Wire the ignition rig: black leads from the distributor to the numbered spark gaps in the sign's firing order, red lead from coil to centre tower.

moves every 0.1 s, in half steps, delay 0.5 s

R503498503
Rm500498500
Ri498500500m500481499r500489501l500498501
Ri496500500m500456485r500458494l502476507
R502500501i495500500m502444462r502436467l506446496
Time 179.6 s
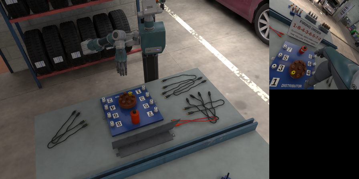C543 R463742568501600500505500400096t515488623i521606624m504606625r487607622l472604602e395731625

Rm502457456r503447447l507438468
Ri498500500m502480467r502475452l504460454
Rm501495486
Rm500499493l501500485
Rm500500495r500500498l501500497
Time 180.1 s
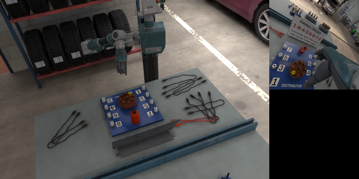C543 R463742568501600500505500400087t515488623i518605624m504574618r487579621l473591608e395731625

Rl501500498 B496501500
B485504500
Rl500500498 B470507500
Rl500500498 B456511500
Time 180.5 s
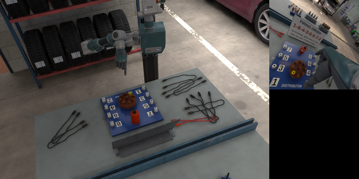C543 R463742568501600500505500400071t515488623i516605624m506543579r490540568l478539564e395731625

B445513500
B438515501
B437515501
B440514501
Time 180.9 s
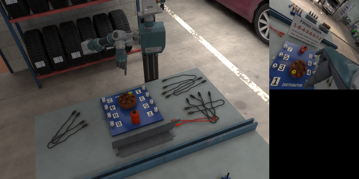C543 R464743570501600500505500400072t515488623i516605624m506543574r490540567l479539562e395731627

B448513500
B459510501
B473507500
B488503500
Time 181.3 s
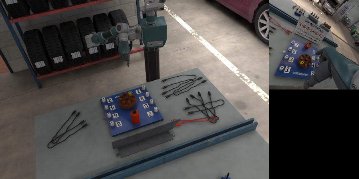C543 R468742595501600500505500400072t515488623i516605624m506543574r490540567l478539560e399731647

hold
hold
hold
hold
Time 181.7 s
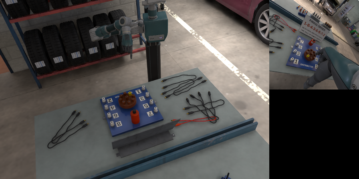C543 R473742615501600499505499400072t515488623i516605624m506543574r490540567l478539560e404732669

hold
hold
hold
hold
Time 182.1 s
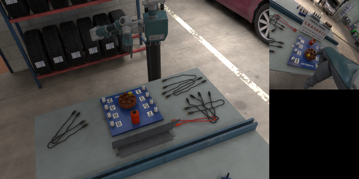C543 R472743615501600500505500400072t515488623i516605624m506543574r490540567l478539560e404732672

R523502502500498500500t500502501i500498501
R549506504500496498500t500507501i499493501
R576516505501494496500t500512501i499489501
R592524505502492493500t500514501i500488501
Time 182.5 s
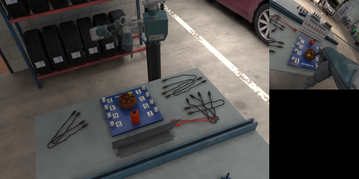C543 R473742616501600500505500400072t515488623i516605624m506543574r490540567l478539560e404731672

R602532505502488493500i500487493
R606536504502486491500i500487487
R607540506502486491500t500501497i501488483e546500447
R607540506503486489500t500504493i501490488
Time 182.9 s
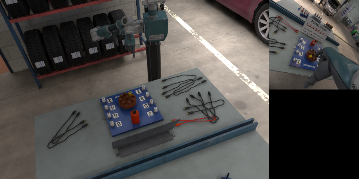C543 R478743616502600500507500400066t515491624i515600625m506543574r490540567l478539560e406731669

R607540506503486489500t500510486i501490494
R606542504503486489500t500511484i501490499
R604544504501484489500t501511487i501495500
R604544504501484489500t501510494i500496500
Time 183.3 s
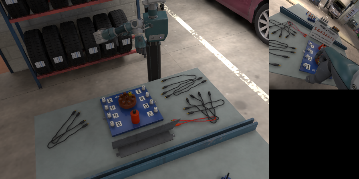C543 R499750616507600502515501401044t515504625i515582616m506543574r490540567l478539560e415730658

R605546506501486489500t501510498i500498500
R605548506503486489500t500504500
R603548507503488489500t500501500
R602550505501488489500t500502500
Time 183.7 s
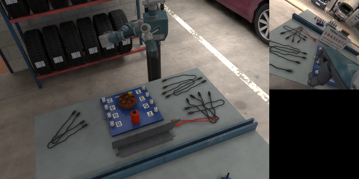C543 R520758617513599506524502403027t516515610i517570608m506543574r490540567l478539560e426732646

R603550507502488491500t501502500
R601552507502490491500t500502499i500497499r500500499l501500499
R601552507502490491500t500501500i500499500
R601554509500492492500t500501500
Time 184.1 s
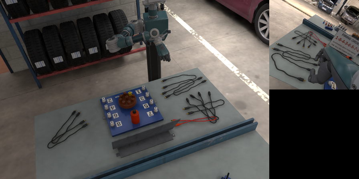C543 R541768617520598510535502406016t517524607i517568608m506543574r490540567l478539560e440737637

R599554510500492494500i500501500
R600554512500492494500
R598556512502494493500
R596560513500494494500
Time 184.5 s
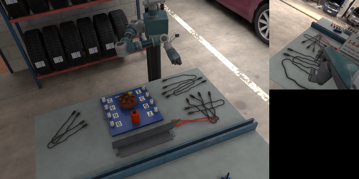C543 R562778618525596513542502409014t517526606i517566608m506543574r490540566l479539560e455744631

R594564511501494496500
R587568511501494496500
R573570510
R554568509499498496500
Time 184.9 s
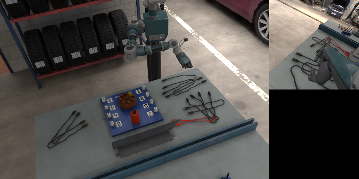C543 R582789620528595516547501412013t517527607i517567608m506543574r490540566l479539559e472751628

R533556506
R515544502
R504522501
R500508502
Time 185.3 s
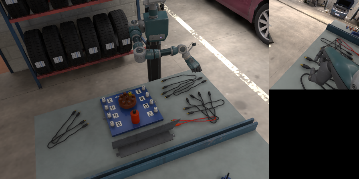C543 R601802622530594519551501414013t517527607i517567608m506543574r490540566l479539559e488759630

hold
R499500502
hold
R498508500
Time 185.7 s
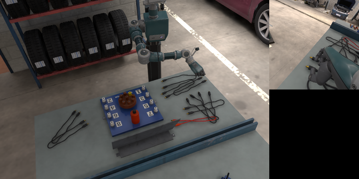C543 R607813622531593518551500414013t517527607i517567608m506543574r490540566l479539559e495766632

R500522498
R500534498
R500538500
R498532500500502500500
R498522500
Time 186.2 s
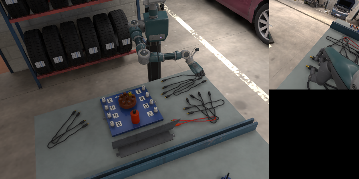C543 R607814623531593518551500414013t517527607i517567608m506543574r490540566l479539559e495766632

R499514502
R498510507
R496510509
R495508512
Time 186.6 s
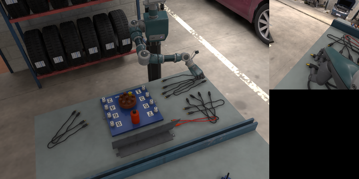C543 R607820622531593518551500414013t517527607i517567608m506543574r490540566l479539559e495769633

R496510509
R497510505
R500512500
R503508497
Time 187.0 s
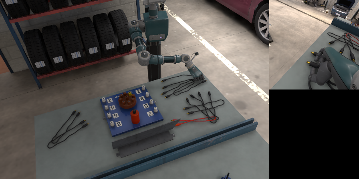C543 R606823622531593518550500414013t517527607i517567608m506543574r490540566l479539559e495771634

R503506497
Rm500500501
R502504500
Ri500499501
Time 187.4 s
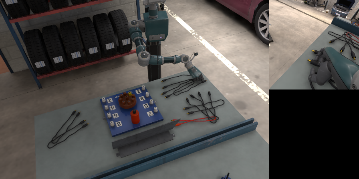C543 R605825623531593518550500414013t517527607i517567607m506543574r490540566l479539559e495773634

Rt500505500i500495501
Ri500495500
Ri500500499
hold
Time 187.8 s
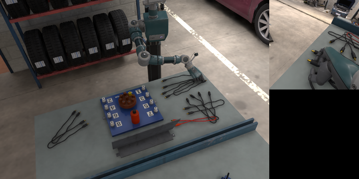C543 R606825623531593518550500414014t517526607i517567607m506543573r490540566l479539559e495773634

Ri500502500
Rt500503499
Rt500503499
Rt500504500
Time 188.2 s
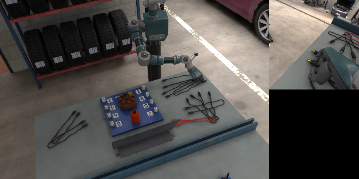C543 R606825622531593518550500414010t518529607i517565608m506543574r490540566l479539559e495773634

hold
hold
hold
hold
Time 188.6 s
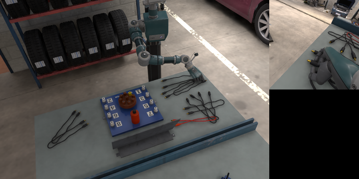C543 R606825622531593518550500414009t518531607i517567608m506543574r490540566l479539559e495773634

hold
Rt500501498i501495498m500501500
Rt500507495i501490495m500500497r500501498l500500498
Rt501514492i503484492r500500497l500500497
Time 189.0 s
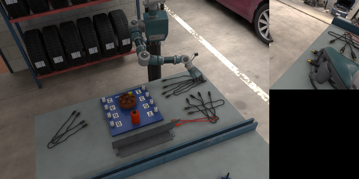C543 R606825622531593518550500414007t518533607i517567608m506543574r490540566l479539559e495773634

Rt502515492i503485493m500500497r500500497l501500497
Rm500500497r500500497l501501497
R500500502t501515493m500500497r500500497
R503494503t501515492i501485492m500500497l500500498
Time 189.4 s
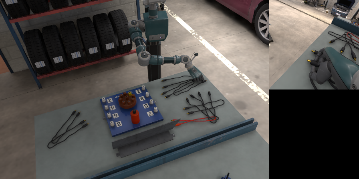C543 R606825622531593518550500414006t518533606i518565607m506544573r490540566l479539559e495773634

R503482503m500500497r500500497l500500498
R502468501t501515491i501484491m500500497l500500498
R500456500t501514492i502486493m500500497r500501497l500501498
R499446502t500509495i500490495m500500497l500501498
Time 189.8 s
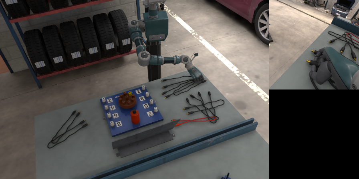C543 R606826622531593518550500414002t519536605i520562607m506544569r490540562l479539556e495773634

R499444502t501508495i497491496m500501498r500501498
R500446502r500501499l500501499
R500462500m500501499l500501499
R500480502
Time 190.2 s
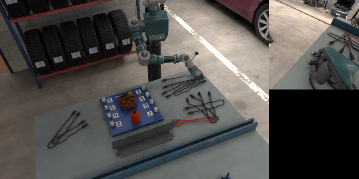C543 R606822622531593518550500414002t518536606i523562608m506544566r490540559l479540553e495771634

Rt500508495i501491495r499502499
hold
Rt500509495
R499498502
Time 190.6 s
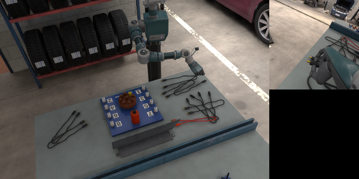C543 R606811622531593518550500414002t518536606i519561607m506544563r490541557l478541551e495765632

R485488500499500502500
R468476496496500507500i502490495
R446472491487500516500e470472489
R431478489481500523500
R422486487478500528500
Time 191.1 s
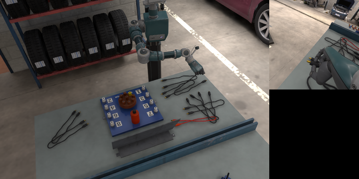C543 R606810622531593518550500414003t518535606i518561607m506545563r490543556l478542551e495764632

R422490485477500533500t499510495i501490494
R426494484477500533500t499512494i501488493
R432494482477500533500t500513493i502486492
R435496479477500533500t500514492i503485491
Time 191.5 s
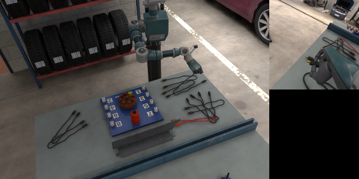C543 R600806621526595515551499414003t518535606i519561607m506545563r490543556l478542551e491760630

R437496479476500535500t500515492
R439496478476500535500t500513493i502486492
R439496478477500533500t499508496i500491495r500501499
R438496475477500533500t499506497i500493496
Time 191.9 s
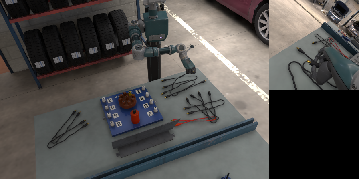C543 R584804618506600499551496414002t517535606i518561607m506545563r490543556l478542551e485751628

R437496473478500535500
R435496473478502535500e496480501
R435496473478502535500t500506497
R431494472478500535500
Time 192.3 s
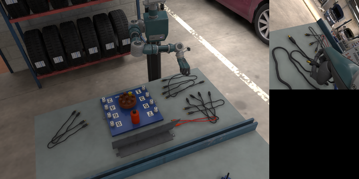C543 R570803613483597483552494415002t516536606i520561607m506545563r490543556l478542551e484743628

R430492468478500535500
R425492465480500534500
R420490463480502534500
R413488458480500534500
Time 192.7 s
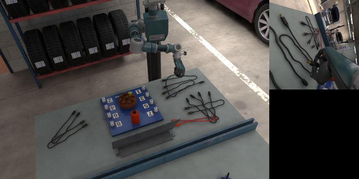C543 R556802606462587469553493416003t515535606i519561607m506545563r490544555l478542551e483737628

R410486453480500534500
R407484451482500534500e462478505
R407482449483500531500e458482506
R408484447486500526500
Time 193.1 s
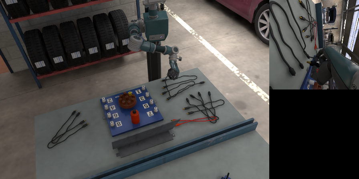C543 R541800599443570458554494416003t515535606i519561607m506545563r490544555l478542551e481732629

R410490445487500522500
R417498449490500517500t502509496i501491495
R428508454495500512500t502511495i501490494
R446512466t503512494i502488494
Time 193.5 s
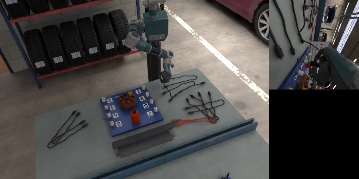C543 R522797590429549450556495417003t514535606i519561607m506545563r490544555l478542551e475726630

R463512476499500502500t503514492i502487492
R483506490t503516491i502485491
Rt503517491
Rt503515492i501487492
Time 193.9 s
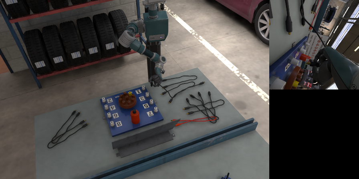C543 R503795578422532446556497417003t514534606i519561607m506545563r490544555l478542551e466723631

Rt503516491
Rt503512493i499490494
Ri501489494
Rt503514492i502487492
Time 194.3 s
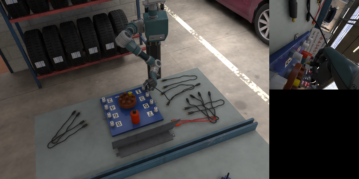C543 R494797573421529446556498417003t514534606i520561607m506545563r490544555l478542551e461724632

R503498503t503516491i502485491
hold
Rt503517490
Rt503513493i496491495
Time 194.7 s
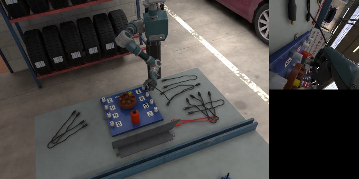C543 R495797573421529445556498417003t514535606i519561607m506545563r490544555l478542551e461724632

Rt504508496i494496499m500501499
hold
Rt504507496i498493496
Ri500492495m500500501
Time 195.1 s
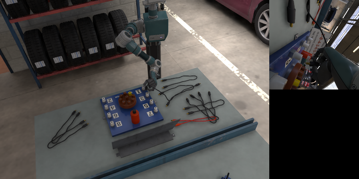C543 R495797573421529445556498417002t514535606i524560607m506545563r490544555l478542551e461724632

Rt502508496i501491495
Rt502510495i502490494
Rt502512494i502488493
Rt503514493i503487492
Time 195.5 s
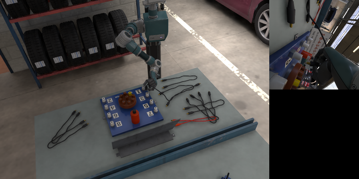C543 R495797573421529445556498417003t514535606i519561608m506546562r490544555l478542551e461724632

Rt503512494i503488493
R502498501500502498500t503515492i503486491
R504502501499506494500t501510495i500490495m500500499
R504506501499510488500t500507496i499493496
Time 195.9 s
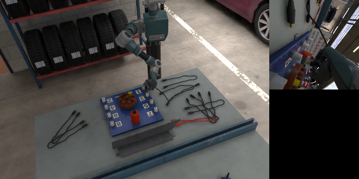C543 R495797573421529445556498417003t515535606i518561608m506546563r490544555l478542551e461724632

R504510501497514482500t501508496i500492496
R504510501497516480500t501507497
R504508501497514482500m500500501
R502504501499510488500
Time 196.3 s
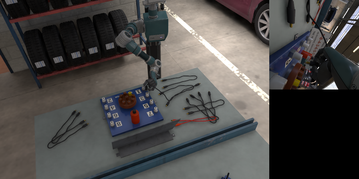C543 R495797573421530446556498417003t515535606i520561608m506546563r490544555l478542551e461724632

R500500502498506492500
hold
hold
hold
